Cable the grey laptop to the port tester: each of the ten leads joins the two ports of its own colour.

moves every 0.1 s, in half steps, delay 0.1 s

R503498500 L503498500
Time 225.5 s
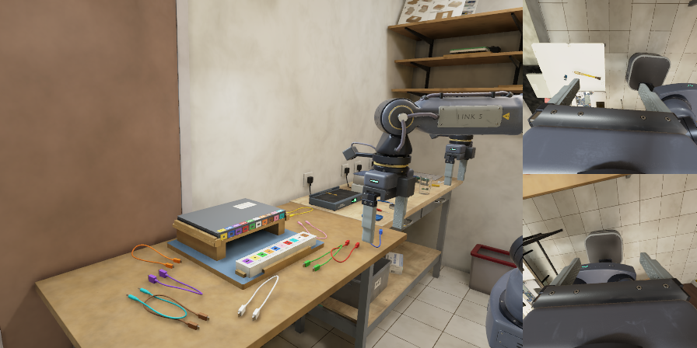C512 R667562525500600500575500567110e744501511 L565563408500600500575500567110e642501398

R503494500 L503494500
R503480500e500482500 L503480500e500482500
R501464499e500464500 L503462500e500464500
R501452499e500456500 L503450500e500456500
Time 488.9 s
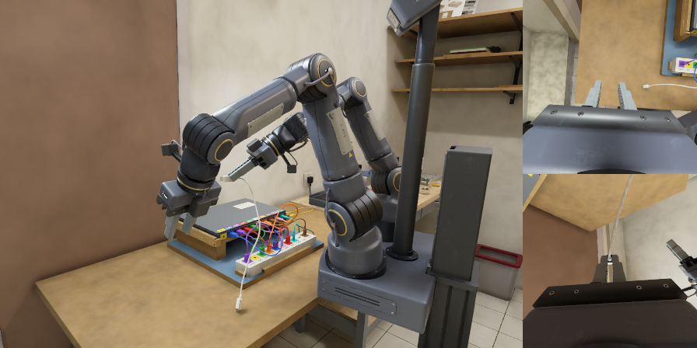C512 R479545477421559482522500402009e578489543 L459567412466589532568500573031e530485446

R465410590500526500500
R465416596500524500500 L503498506500500500505
R464420603500524500500 L504502531499502499500
R467428609501524501500 L505508562
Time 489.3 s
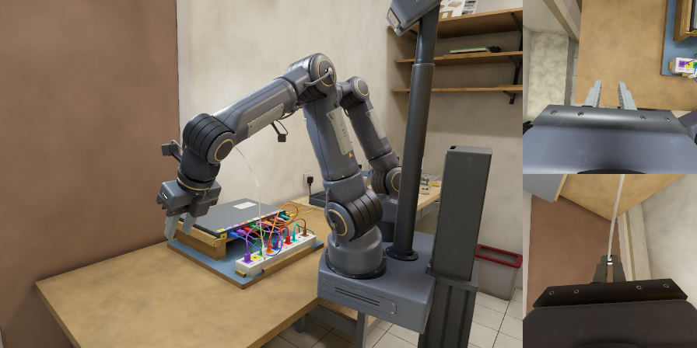C512 R471526497420559498503500400009e580489547 L459567413467589532569499573031e530485448

R473434617501524501500 L504512592497502497500
R480442621499520501500 L506514607496504496500e517502582
R487452625499518501500 L507516613496504496500e521506580
R496462627501516501500 L508516612496504496500e522510579
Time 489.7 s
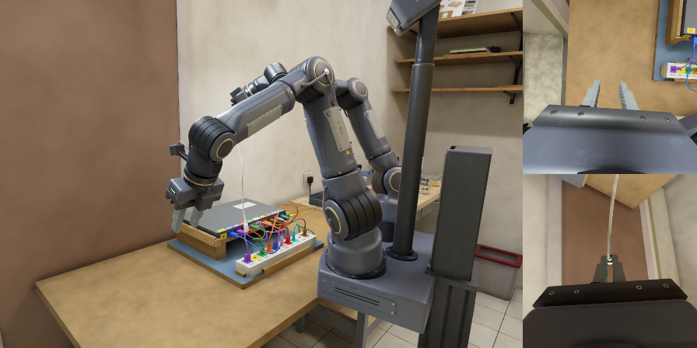C512 R465514519420559509488500401009e581490551 L460570431469590531570500571036e532485460

R503472626501514501500 L506516610496504496500e525514576
R510482619500512500500 L505514612497504497500e526516571
R514488611500510500500 L507516613497504497500e526518568
R516494600500508500500 L507516613496504496500
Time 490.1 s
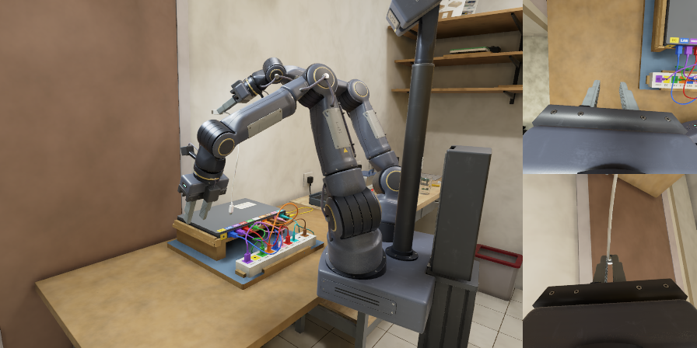C512 R465507547421559518478500402009e585491558 L461574455472592528572500569036e538488477

R514496582 L505516609496504496500
R512496569501504501500 L505516609497506497500
R510498553500504500500 L505514612497506497500
R508498541500504500500 L505514612498504496500
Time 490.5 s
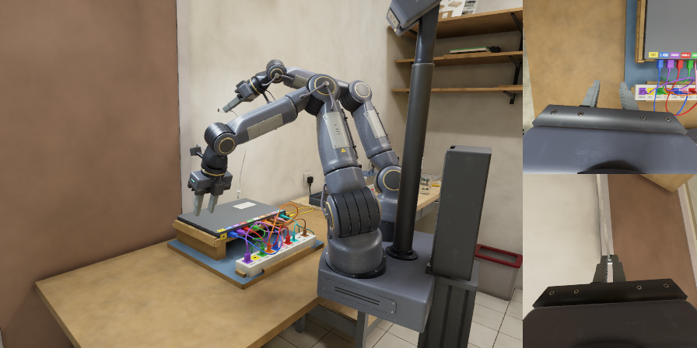C512 R468507566422559521474500404009e589491564 L462578480476594526574501567036e544494491

R507498528 L505516609497504494500
R505498515 L505516606496504496500
L505516612497504497500
L505514609497504497500
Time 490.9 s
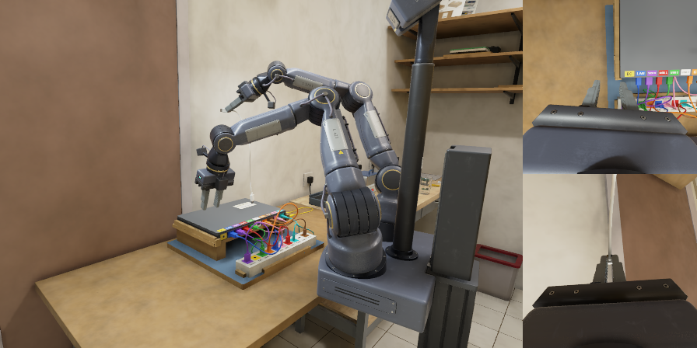C512 R469507573422559523472500404009e590492566 L463582507480595523576500564036e549504506

L504514607497504497500
L503516605497504497500
L504514586498504496500
L503508561
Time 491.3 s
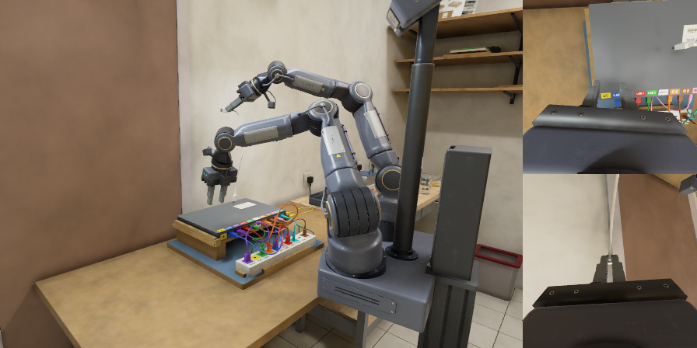C512 R469507573422559523472500404009e590492566 L464585528483596521578500563036e550511512

L502502530
L502500507500500500500
hold
hold
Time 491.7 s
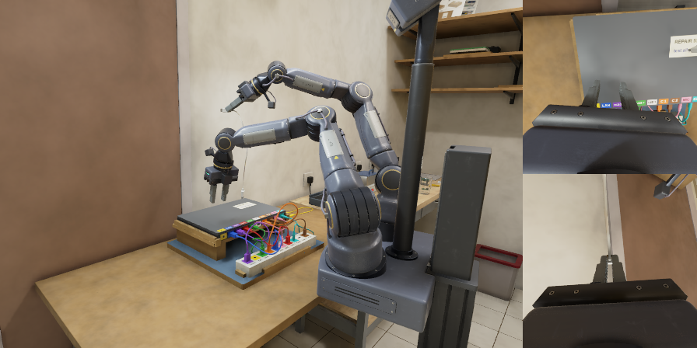C512 R469507573422559523472500404009e590492566 L464587537484597520579500562036e550514515

hold
hold
L500498497
R501498496 L498496496
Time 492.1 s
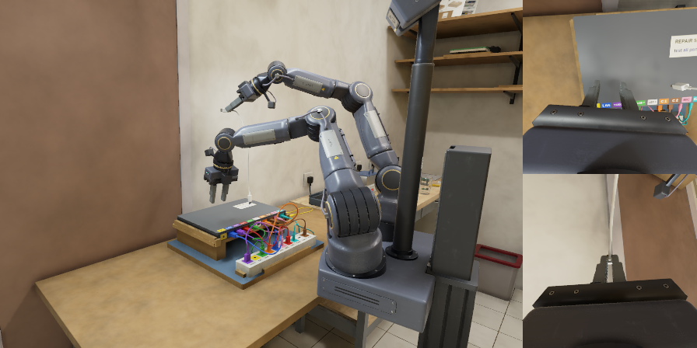C512 R469507573422559523472500404009e590492566 L464587537484597520579500562036e549514515

hold
L501498496
hold
hold
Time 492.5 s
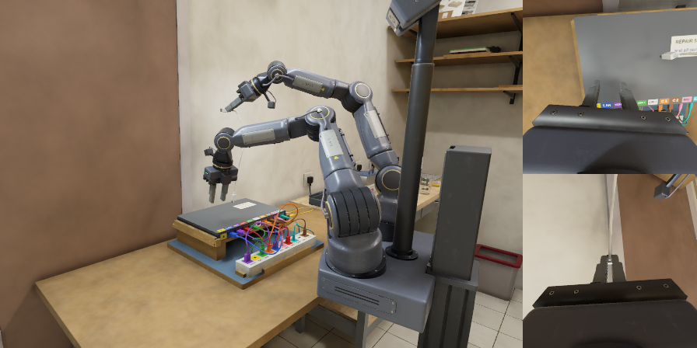C512 R469507573422559523472500404009e590492566 L464587537484597520579500562036e549514514

hold
hold
hold
hold
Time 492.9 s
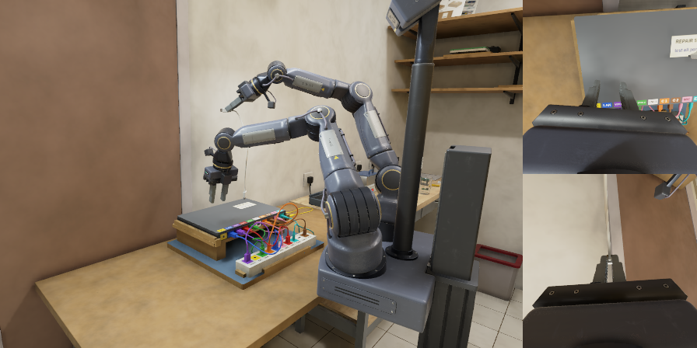C512 R469507573422559523472500404009e590492566 L464587537484597520579500562036e549514514

hold
hold
hold
hold
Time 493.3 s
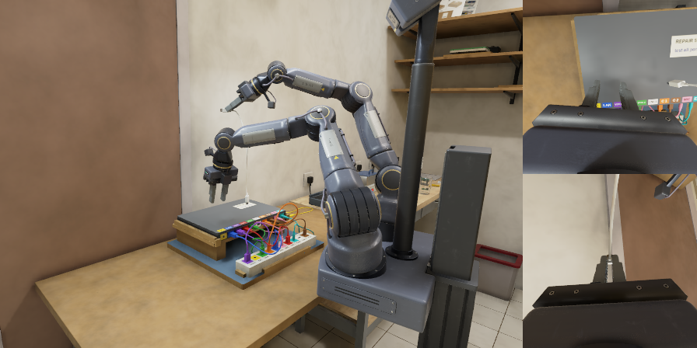C512 R469507573422559523472500404009e590492566 L464587537484597520579500562036e549514514

hold
hold
hold
hold
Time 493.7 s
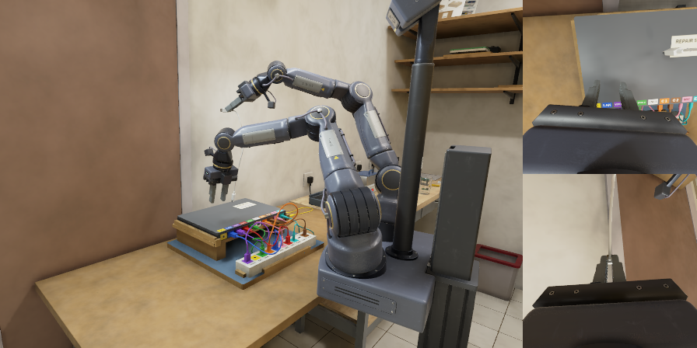C512 R469507573422559523472500404009e590492566 L464587537484597520579500562036e549514514

hold
hold
hold
hold
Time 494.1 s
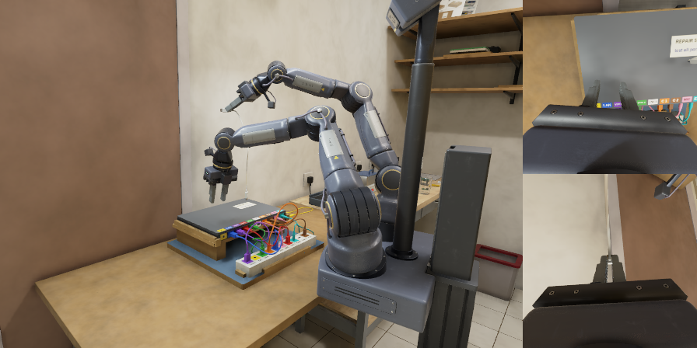C512 R469507573422559523472500404009e590492566 L464587537484597520579500562036e549514514

hold
hold
hold
hold
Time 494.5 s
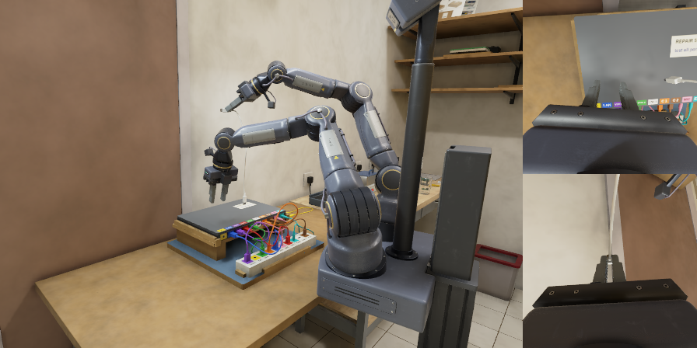C512 R469507573422559523472500404009e590492566 L464587537484597520579500562036e549514514

hold
hold
hold
hold
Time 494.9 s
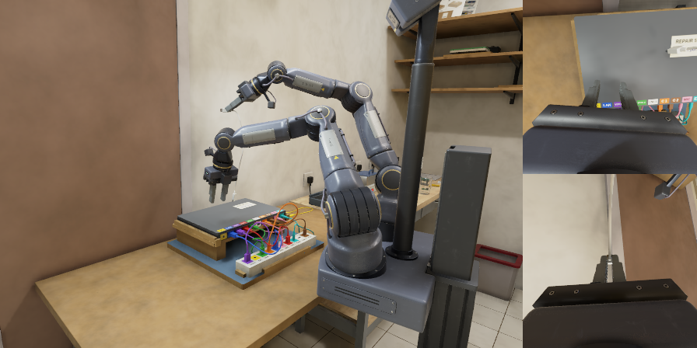C512 R469507573422559523472500404009e590492566 L464587537484597520579500562036e549514514

hold
hold
hold
hold
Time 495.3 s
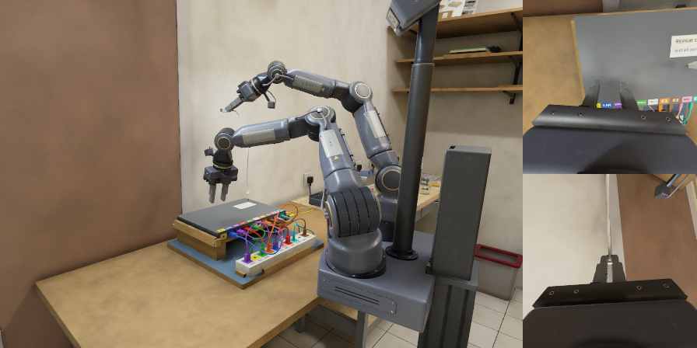C512 R469507573422559523472500404009e590492566 L464587537484597520579500562036e549514514

hold
hold
hold
hold
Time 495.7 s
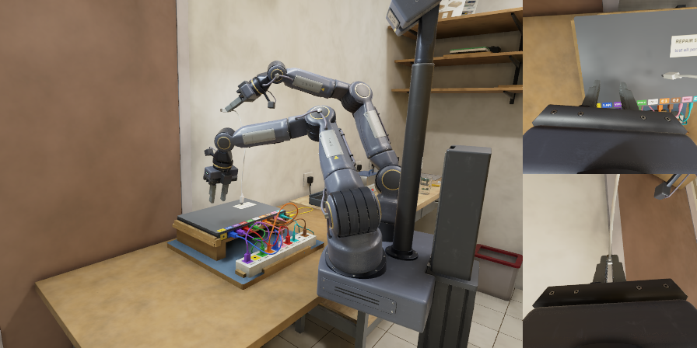C512 R469507573422559523472500404009e590492566 L464587537484597520579500562036e549514514

hold
hold
hold
hold
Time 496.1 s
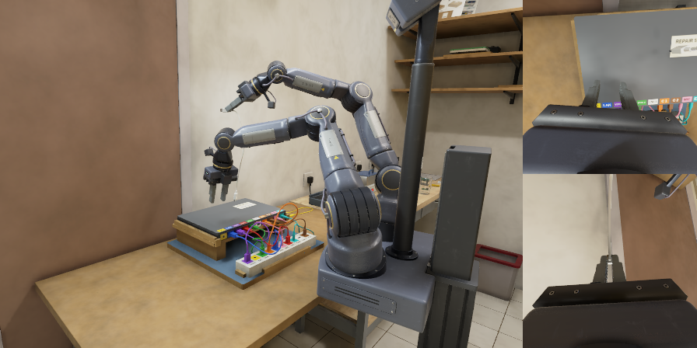C512 R469507573422559523472500404009e590492566 L464587537484597520579500562036e549514514

hold
hold
hold
hold
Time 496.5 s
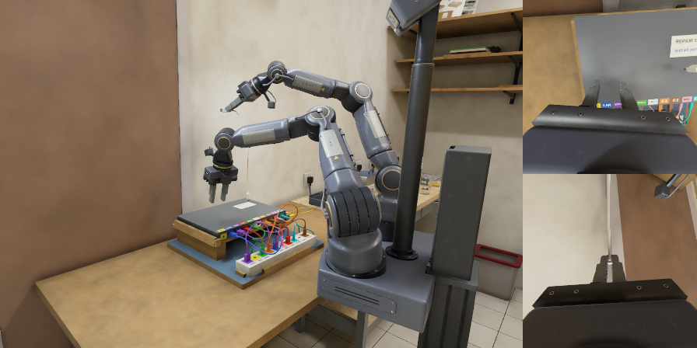C512 R469507573422559523472500404009e590492566 L464587537484597520579500562036e549514514

hold
hold
hold
hold
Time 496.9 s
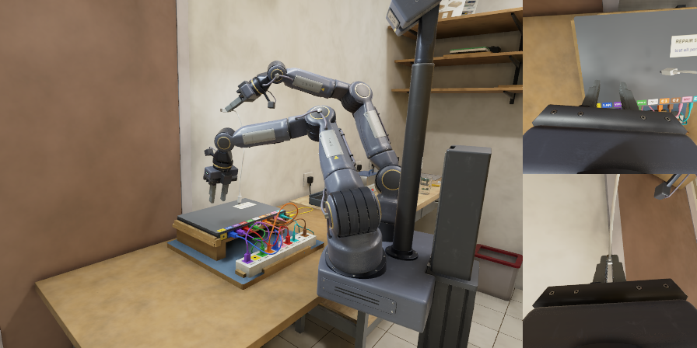C512 R469507573422559523472500404009e590492566 L464587537484597520579500562036e549514514

hold
hold
hold
hold
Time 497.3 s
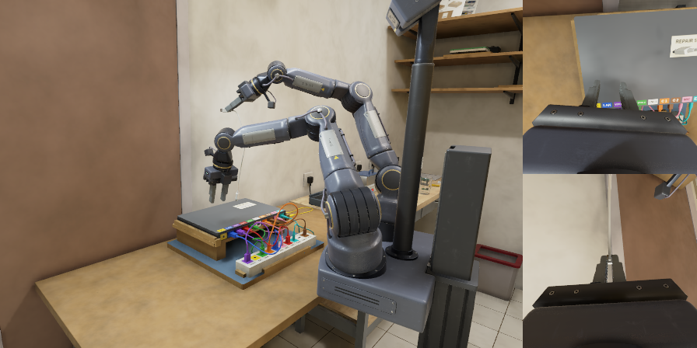C512 R469507573422559523472500404009e590492566 L464587537484597520579500562036e549514514

hold
hold
hold
hold
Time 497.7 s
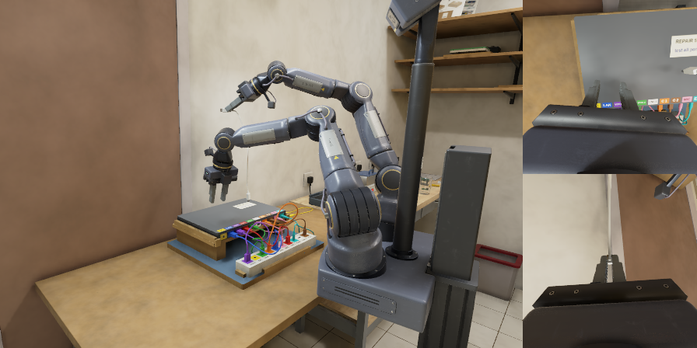C512 R469507573422559523472500404009e590492566 L464587537484597520579500562036e549514514

hold
hold
hold
hold
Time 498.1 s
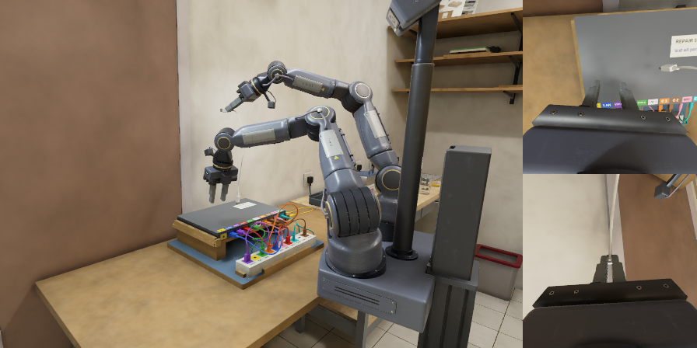C512 R469507573422559523472500404009e590492566 L464587537484597520579500562036e549514514

hold
hold
hold
hold
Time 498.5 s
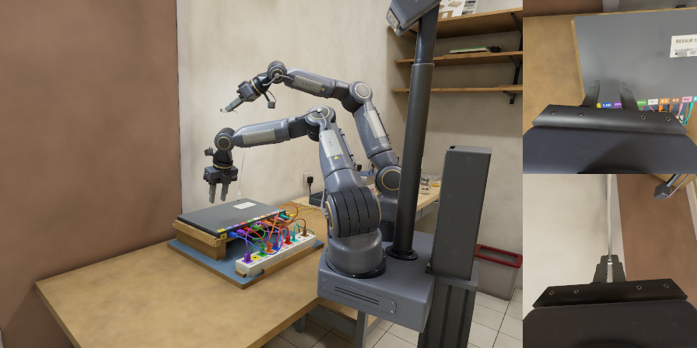C512 R469507573422559523472500404009e590492566 L464587537484597520579500562036e549514514

hold
hold
hold
hold
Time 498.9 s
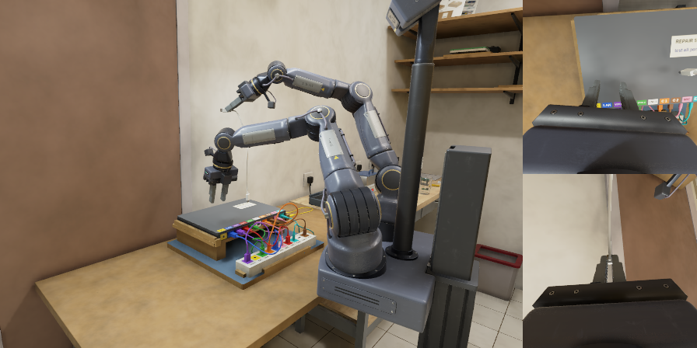C512 R469507573422559523472500404009e590492566 L464587537484597520579500562036e549514514

hold
hold
hold
hold
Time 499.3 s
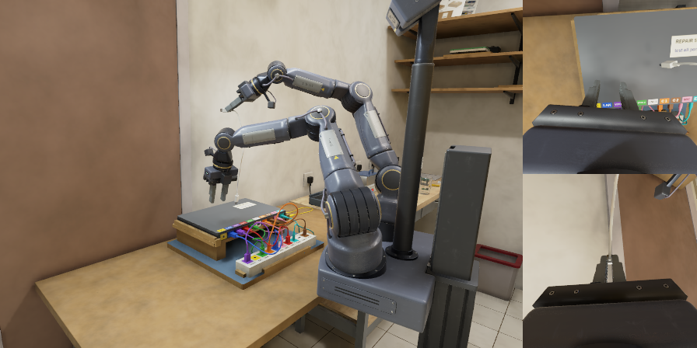C512 R469507573422559523472500404009e590492566 L464587537484597520579500562036e549514514

hold
hold
hold
hold
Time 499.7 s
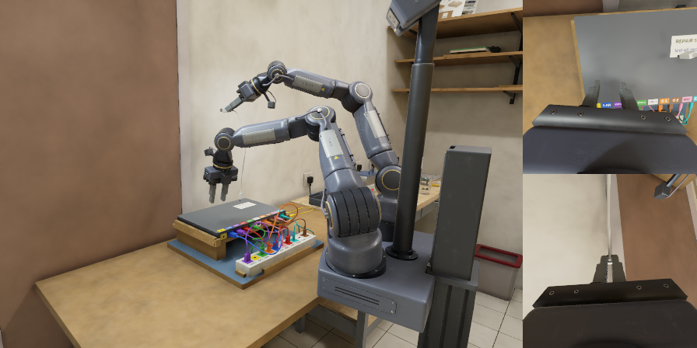C512 R469507573422559523472500404009e590492566 L464587537484597520579500562036e549514514

hold
hold
hold
hold
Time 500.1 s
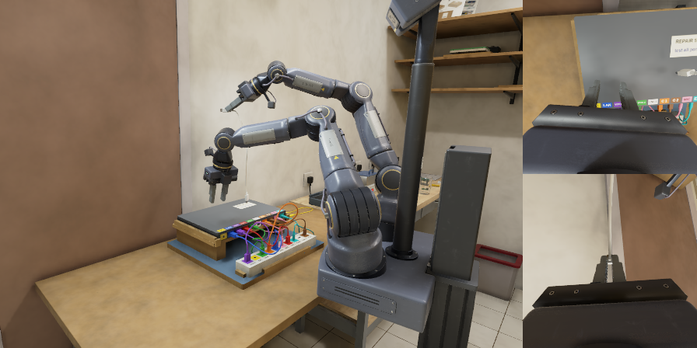C512 R469507573422559523472500404009e590492566 L464587537484597520579500562036e549514514

hold
hold
hold
hold
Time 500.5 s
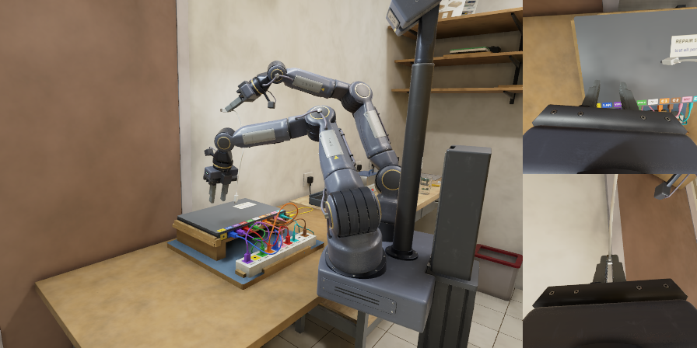C512 R469507573422559523472500404009e590492566 L464587537484597520579500562036e549514514

hold
hold
hold
hold
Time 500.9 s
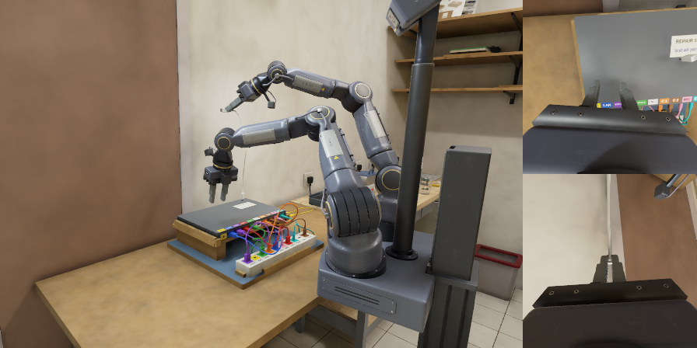C512 R469507573422559523472500404009e590492566 L464587537484597520579500562036e549514514

hold
hold
hold
hold
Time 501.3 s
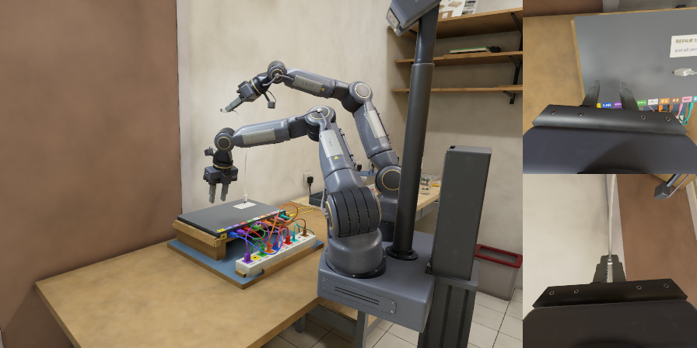C512 R469507573422559523472500404009e590492566 L464587537484597520579500562036e549514514

hold
hold
hold
hold
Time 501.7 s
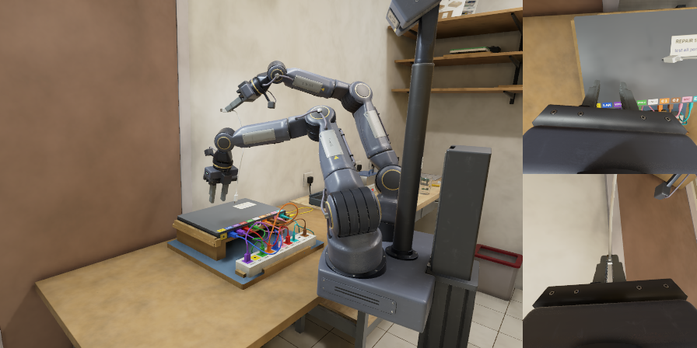C512 R469507573422559523472500404009e590492566 L464587537484597520579500562036e549514514

hold
hold
hold
hold
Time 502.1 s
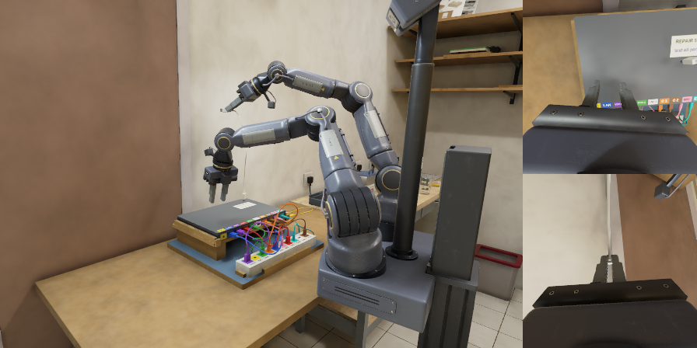C512 R469507573422559523472500404009e590492566 L464587537484597520579500562036e549514514

hold
hold
hold
hold
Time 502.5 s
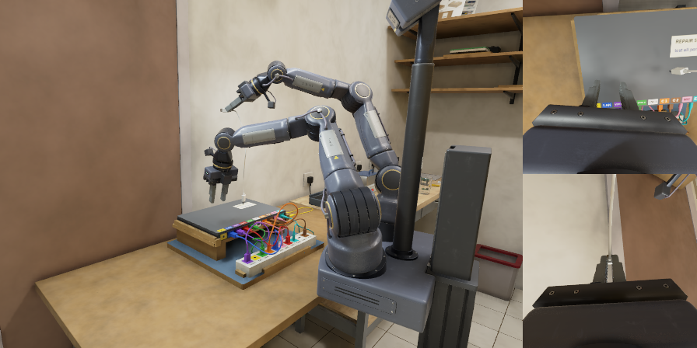C512 R469507573422559523472500404009e590492566 L464587537484597520579500562036e549514514

hold
hold
hold
hold
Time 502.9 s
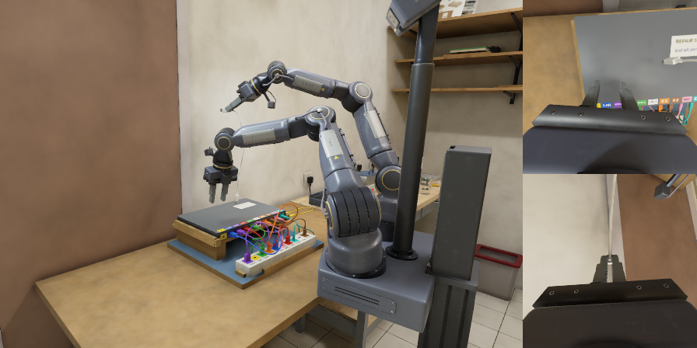C512 R469507573422559523472500404009e590492566 L464587537484597520579500562036e549514514

hold
hold
hold
hold
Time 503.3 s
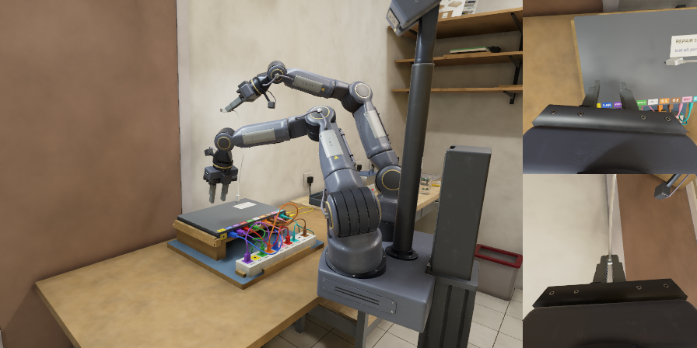C512 R469507573422559523472500404009e590492566 L464587537484597520579500562036e549514514

hold
hold
hold
hold
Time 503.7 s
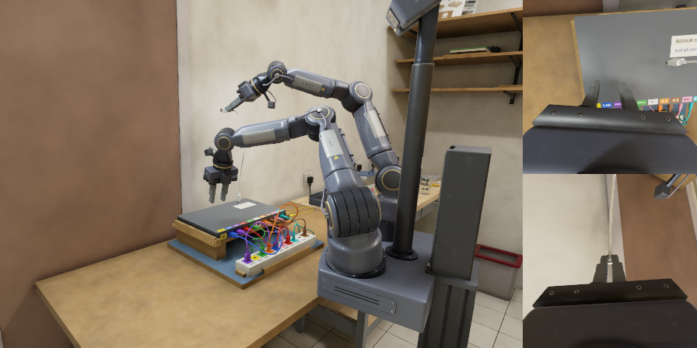C512 R469507573422559523472500404009e590492566 L464587537484597520579500562036e549514514

L500500503503502500500
L502504510506506500500
L502506518509512503500
L504508525513516504500
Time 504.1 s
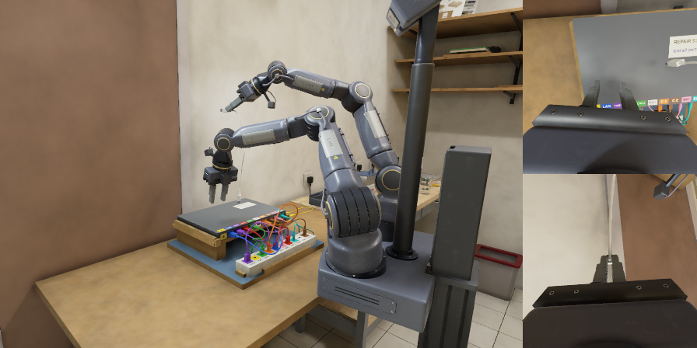C512 R469507573422559523472500404009e590492566 L464587538485596522580499560036e549514514

L504508534519518504500
L504508542520520505500e481484482
L504506548523522508500
L506502555526524510500
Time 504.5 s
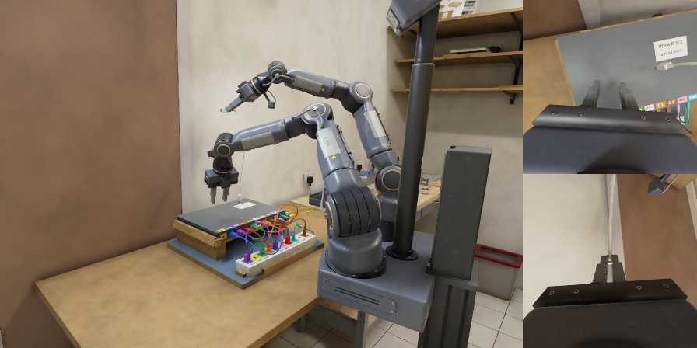C512 R469507573422559523472500404009e590492566 L464589546486592536587494548036e546511511

L508498559529526513500e475480477
L509492561532524516500e471476470
L509486561532520519500e474476470
L512480560530518523500e473478467
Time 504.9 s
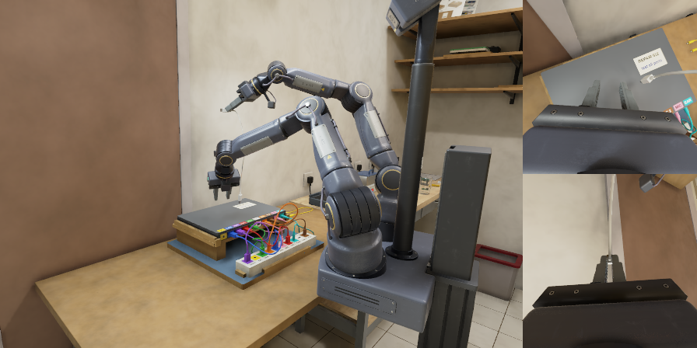C512 R469507573422559523472500404009e590492566 L465589559487581557595495530036e541507506

L513472559529516525500e473476464
L513466553526512525500e473478461
L514462546522508526500e473478458
L515462539518504528500e475478457
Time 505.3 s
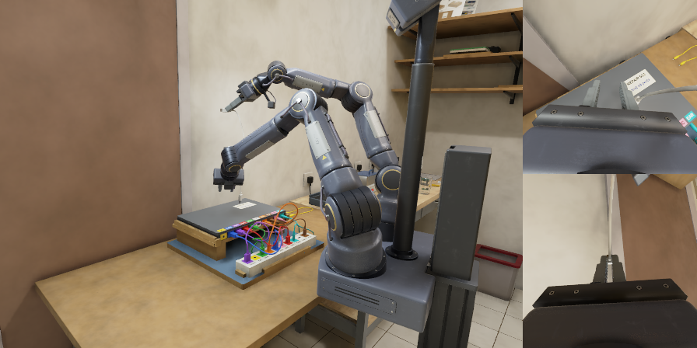C512 R469507573422559523472500404009e590492566 L468584572482563575598507518036e536501498

L512460531512500528500e473478456
L499470513502492527500e473482456
L486486492489486523500e472488457
L478504471475482518500e470492461
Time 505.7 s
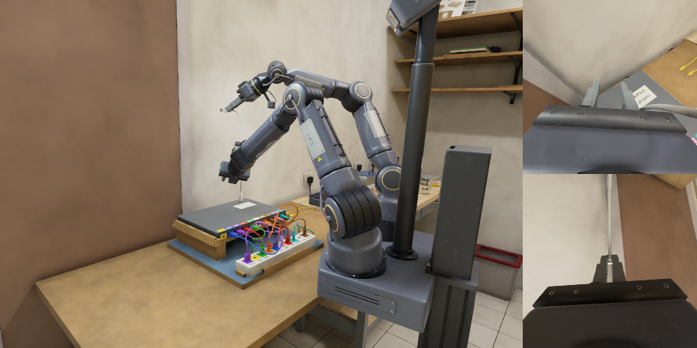C512 R469507573422559523472500404009e590492566 L469577579469552580595525521036e531496488

L477516454468480511500e472494466
L487522444463482504500e473496467
L501524441460488498500e473498467
L516526439459494491500e475498468
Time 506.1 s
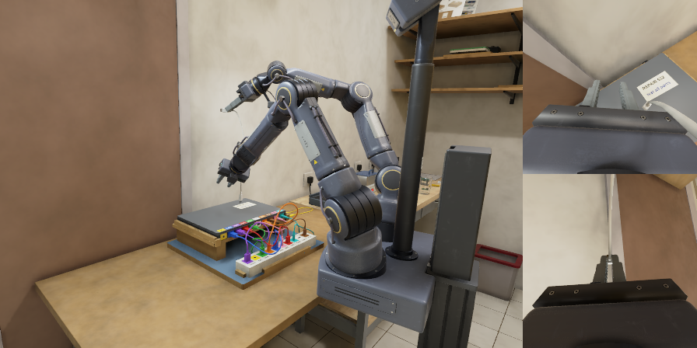C512 R469507573422559523472500404009e590492566 L465579570454564562589538526036e525495480

L531522438457498487500e478500471
L540516439460502484500e481500471
L548512440461506480500e482500472
L549506442465508476500
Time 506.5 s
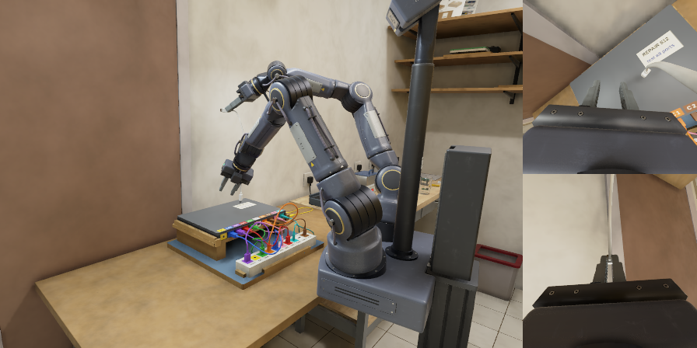C512 R469507573422559523472500404009e590492566 L470584557460583538591537516036e521494474

L542502443474502473500
L522500441485482467500
L484502444499454466500
L452504458508440474500
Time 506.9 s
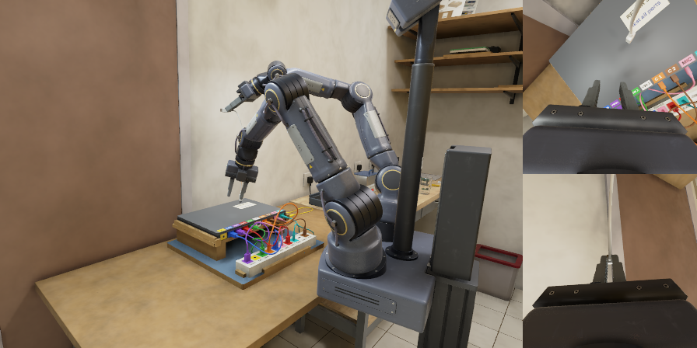C512 R469507573422559523472500404009e590492566 L479585545478596520597519512036e517494468

L442504471511442483500
L450504480512452490500
L461502483510462495500
L474500487506476497500
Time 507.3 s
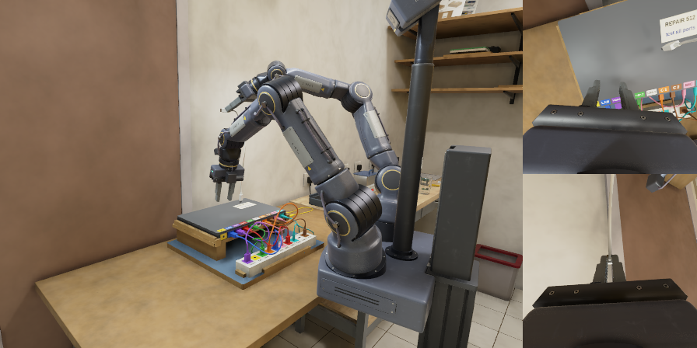C512 R469507573422559523472500404009e590492566 L468586538485597519586503551036e513496465

L486500492504486498500
hold
hold
hold
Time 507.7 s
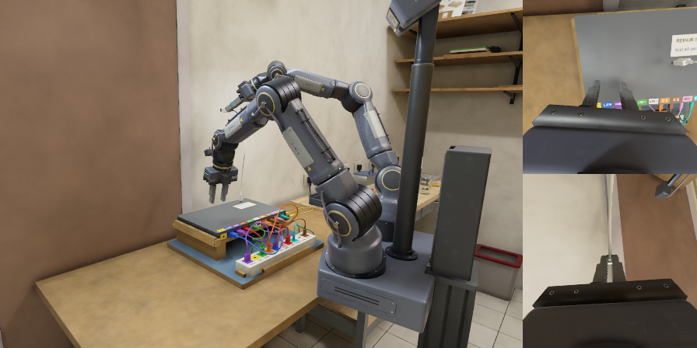C512 R469507573422559523472500404009e590492566 L464587536484597521579500562036e513496465

hold
hold
L503498503
hold
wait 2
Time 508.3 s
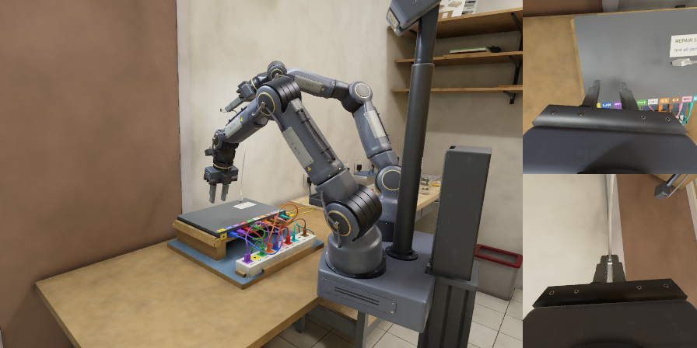C512 R469507573422559523472500404009e590492566 L464587537484597521579500562036e513496465

R533516509497502494500
R566534520494506489500
R593548532492510485500
R606558536491510480500
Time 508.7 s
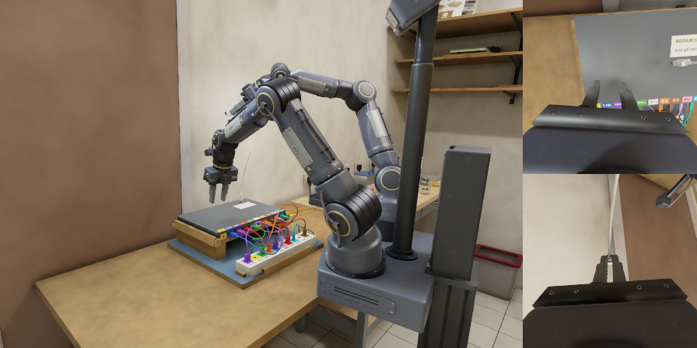C512 R475510575425562523470499405009e596491567 L464587537484597521579500562036e513496465

R613564540489510479500
R610562537488512478500 L504498501500498500500
R609566536486512476500 L513498515500482500500
R606570536488512475500 L525500532500462500500
